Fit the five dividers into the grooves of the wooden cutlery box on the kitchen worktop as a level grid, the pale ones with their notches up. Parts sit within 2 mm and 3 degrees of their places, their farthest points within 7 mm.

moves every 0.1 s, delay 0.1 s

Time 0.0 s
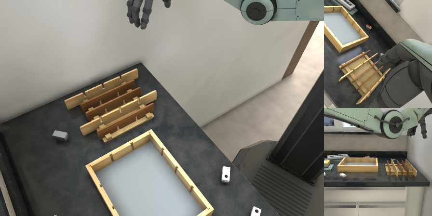C552 R496630446499600500443500418115t519487648i527625649m505626650r484626645e575617440

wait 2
Ri501500500m501500500r500488501
Ri502500500m502500500r500451492
Ri503500500m502500500r502431465
Rm502500500r503443438
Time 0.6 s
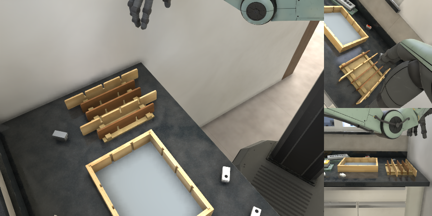C552 R496630446499600500443500418115t519487648i529625649m507626650r483589642e575617440

Rr504475447
hold
Rr500500492
Ri500499500
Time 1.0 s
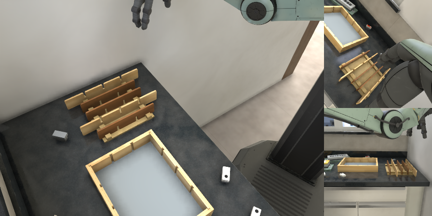C552 R496630446499600500443500418115t519487647i530625649m508626650r487548581e575617440

R499501499500502500500t500504501i500494501m500496500
R498503497499504500500t500507501i500491501m500493500
R497507493499507500500t500509501i500489500m500490500
R494510490499511501500t500510500i500490500m500490500
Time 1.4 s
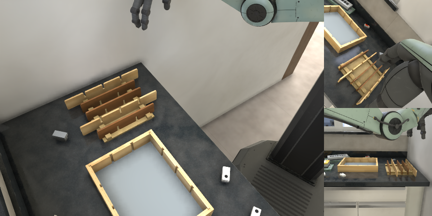C552 R495631445500600499439499421106t520493649i530616650m508620650r487548580e575618440

R492513488498514501500t500510500i500490500m500490500
R492514487497516501500t500510500i500490500m500490500
R491515486497517501500t500510500i500490500m500489500
R491515486497517501500t500511500i500490500m500489500
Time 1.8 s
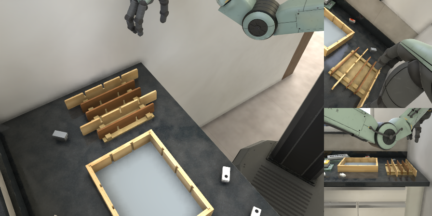C552 R492637440498600496423496437080t520506649i530603650m508607650r487548580e577627435

R491516486498517501500t500511500i500490500m500489500
R491516485498516501500t500510500i500489500m500489500
R492515485497516501500t500510500i500489500m500489500
R492516486497517501500t500509500i500489500m500490500
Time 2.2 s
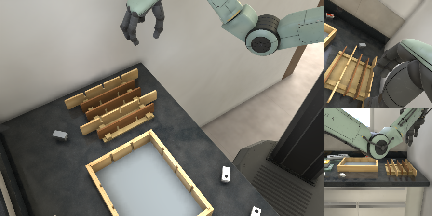C552 R487644433496600492409493459052t520519649i530589650m508592650r487548580e580637429

R491516486498517501500t500509500i500490500m500490500
R491515485498517501500t500510500m500490500
R491515486498517501500t500510500i500494500
R492516485498517501500t500510500i500495500m500495500
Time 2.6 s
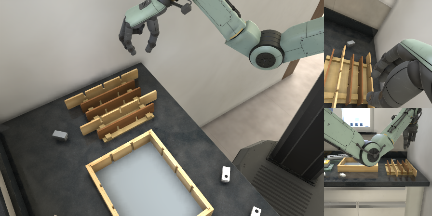C552 R483651426492599490402491485028t520531649i530578650m508579650r487548580e584645421

R492516485498517502500t500504500m500496500
R491515486498517502500t500500499m500499500
R491515486497517501500t500504499i500497499m500497499r500500499
R491515485497517501500t500502500i501500500m500499500r499500500
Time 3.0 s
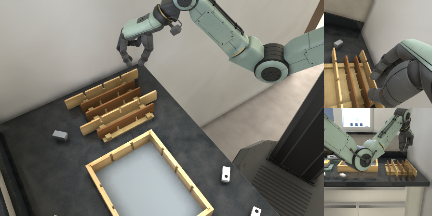C552 R479658420488599488401489512018t520537648i530573650m508575650r487548580e587651413

R492516485498517501500t500501500i500499500m500499500r500500499
R492515485498517501500t500505499i500498499m500497499r500501498
R491516485498517501500t499500500i500501500m501500500r500500501
R491516485498517501500m500501500r500500501
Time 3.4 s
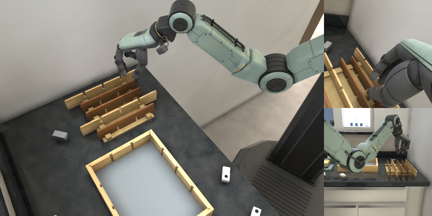C552 R475665413483598488408489538011t520541648i531571649m508572649r487549578e589655405

R491515485498517501500t500498501
R491515485498517501500
R491515485497517501500
R491515485497517501500
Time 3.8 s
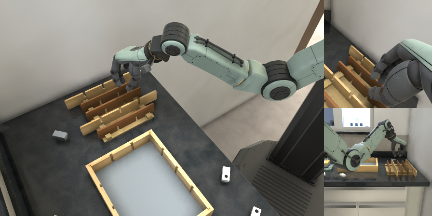C552 R471672407479597489421490561015t519539649i531573650m508574650r487548580e589655398

R492514486498516501500
R493513487498514501500
R495510490499511500500
R496506494499508500500
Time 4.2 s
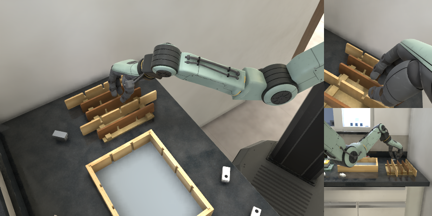C552 R468678401476596490438492578015t520539649i531573650m508574650r487548580e586652391

R498504497499505500500
hold
hold
R500500500
R500505500
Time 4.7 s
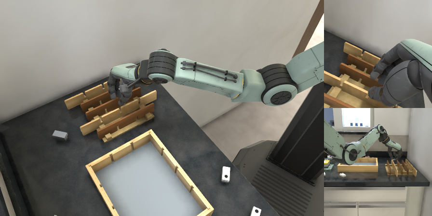C552 R467680399475596491443493582015t520539649i531573650m508574650r487548580e585650389

R500510500
R500517500
R500522500
R500522500
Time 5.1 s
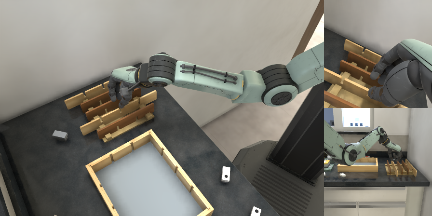C552 R467684399475596491443493582015t520539649i531573650m508574650r487548580e585651389

R500517500
R500513500
R501510500
R501505500
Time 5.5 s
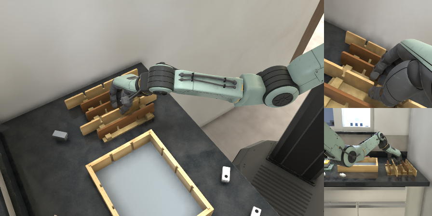C552 R467692399475596491443493582015t520539649i531573650m508574650r487548580e586653390

R500501500
hold
hold
Rt500504500i500496500m500497500
Rt500506500i500495500m500496500
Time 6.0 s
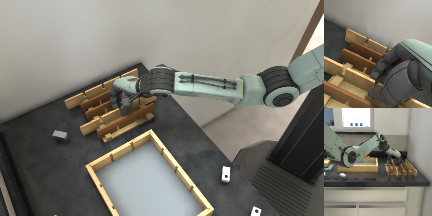C552 R467694399475596491443493582015t520539649i531573650m508574650r487548580e587653390

Ri500494500m500496500
Rt500505500i500494500m500496500
Rt500505500i500494500m500496500
Rt500500499i500499499m500496500
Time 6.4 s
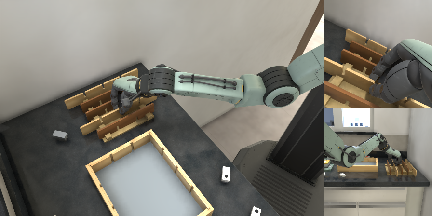C552 R467694399475596491443493582004t520545649i531567651m508569650r487548580e587653390

Rt500500499m500495500
Rt500507498i499495498m500499499
Rt501516496i498492498m500497498r500500498
Rt502522493i498489497m499494496r500500496
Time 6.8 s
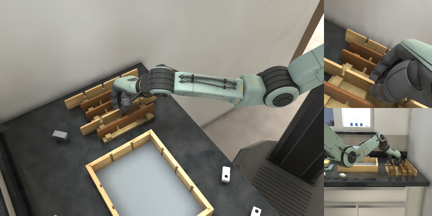C552 R467694399475596491443493582003t520544649i531566650m508566650r487548580e587653390

R500496500t502523492i497487496m499491496
R500489500r500500496
R500480500r500500497
R500472500i497487495r500500497
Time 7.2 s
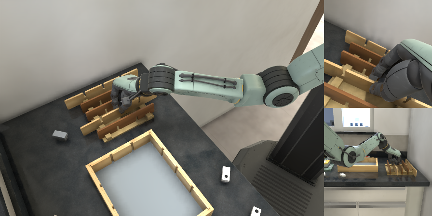C552 R467692399475596491443493582000t520547649i531565651m508566650r487549575e587653390

R501467497500498500500r500501497
R504467493500495500500
R507473487500490500500m500491495r500501497
R510484480500486500500
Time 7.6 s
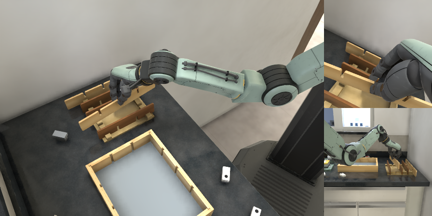C552 R467678398475596490440493580000t519546649i531565651m508566650r487549571e585651389

R512493476500483500500t503522492r500501497
R512498476500482499500
R512500476500483499500
R512500476499483500500
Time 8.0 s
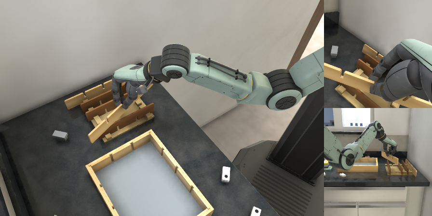C552 R473674388479597485422493562000t519546649i531565651m509566650r486551568e590656389

R512500475499482500500
R512500475499482500500
R512500475499483499500
R512500475500483499500
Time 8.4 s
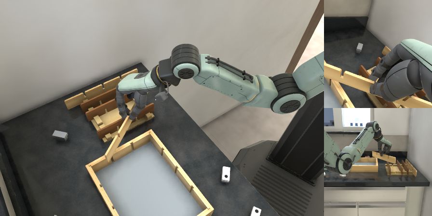C552 R478674378483596480410493542000t519546649i531565651m509566650r487551568e594660389

R512500475500482500500
R512500476499482500500
R512499476499483500500
R512499475499483499500
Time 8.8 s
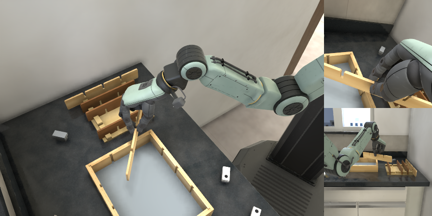C552 R485674366490597476401493513000t519546649i531565651m509566650r487551568e596661389

R511500475499482499500
R511500476499483499500
R512500476499483500500
R512500475500482500500
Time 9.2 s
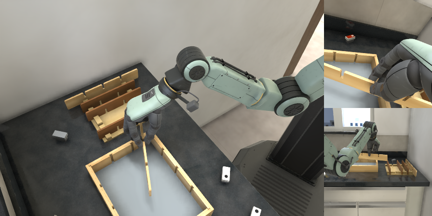C552 R491674355498597474401494487000t519546649i531565651m509566650r487551568e597661388

R512502475500483499500t504521492i497487495r500501500
R511504475499483499500
R511506476499483500500
R510508478500485500500
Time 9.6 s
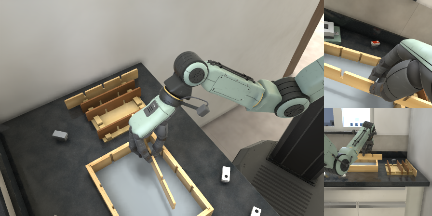C552 R496675343505597474408494460000t520546649i531564651m509566650r486551567e596660386

R508509483500488500500
R506508488499492499500
R504504493499495499500
hold
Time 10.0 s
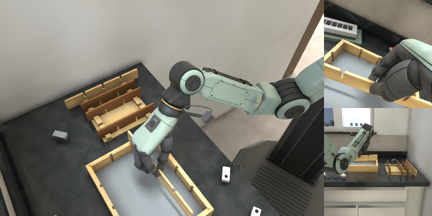C552 R500679336510597476417494444000t520546649i532564651m509566650r486552567e595660384

R500500500
R500500500
hold
R499500500500503499500
R497500500499507498500
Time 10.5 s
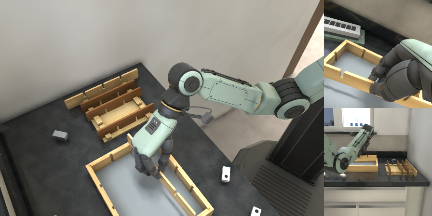C552 R501679335511596476418494442000t520546649i532564651m509566650r486552567e595660384

R497501500499507497500
R499502501
R500502500
R500503500
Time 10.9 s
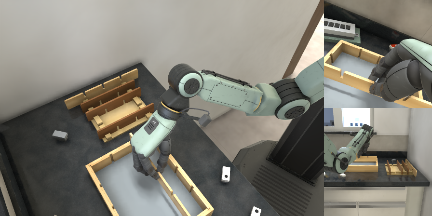C552 R500680335512596474414497449000t520546649i532564651m509566650r486552567e595660384

R500504500
R500505500
R500505500
R501504500
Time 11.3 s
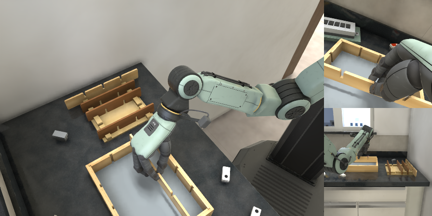C552 R500681335512596474414497449000t520546649i532564651m509566650r486552567e595660384

R501504500
R500505500t505521492i496486494m499492496
R500504500
hold
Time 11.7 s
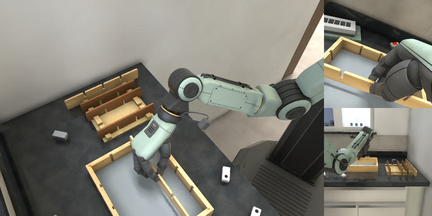C552 R500684335512596474414497449000t520546649i531564651m509566650r486552567e596661384

hold
hold
R500505500499500499500t505526490i496484493m499490495
R500510499m499489495
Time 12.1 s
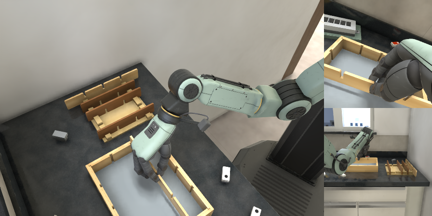C552 R500684335512596474414497449000t520546649i531564650m508566649r486552567e596661384

R500514500499500499500t506527489
R500516500
R500517500
R501517500
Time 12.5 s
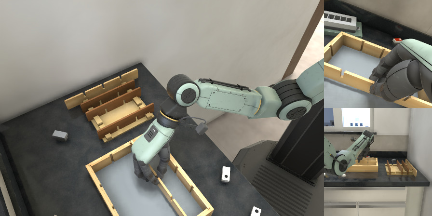C552 R500690335513595473414497449000t519546649i530564650m509566650r486552567e597661385

R500514500
R500511500
R501507500
R501507499
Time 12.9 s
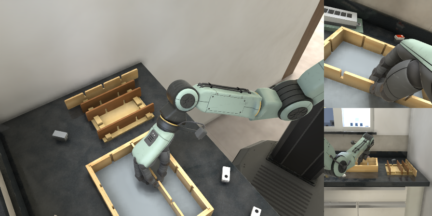C552 R500694335513595472414497449000t520547649i530564650m509566650r486552567e598662385

R500508499
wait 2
R500506499t503514496i499491497m499495498
R500505499t499500500i500499500m500499500
R501504499t500499500i499500500m500501500
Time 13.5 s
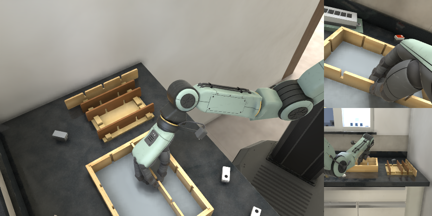C552 R500694335513595472414497449000t520546649i531564651m509566650r486552567e598662385

R501503499i499501500
R501500499t500500499m500501499
R501496500i500501500
R500491500t501496500i500508501m500505500r500500501
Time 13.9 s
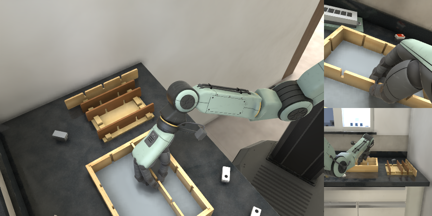C552 R500695335513595473414497449004t519544649i530566651m509568649r486552567e598663385

R499484500t501493500i500510499m500508500r500498505
R499474502500501500500t500495500i500507499m500506500r500497508
R497468507500503500500i500501499m499501501r500497508
R490474519499508501500r500499506
